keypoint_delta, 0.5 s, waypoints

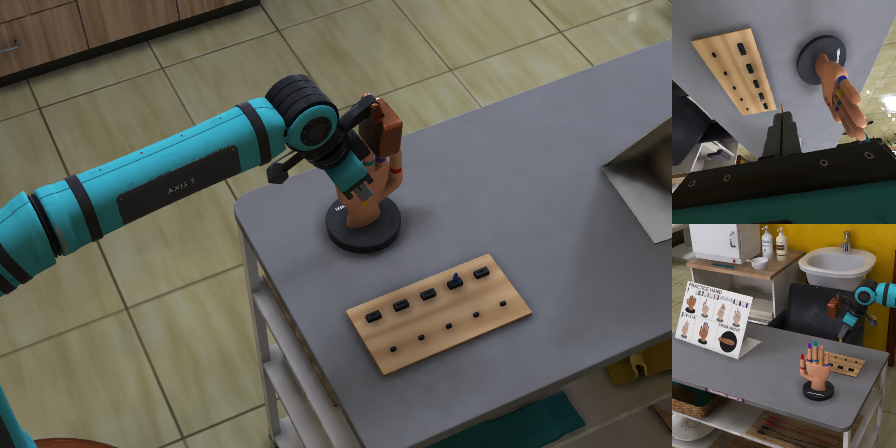R -5 1254 1155, 36 91 19, -47 1 88, 0. Camera 1480, -3 75 66, 100 4 0

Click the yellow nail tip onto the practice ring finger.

R487449611498500506496500505
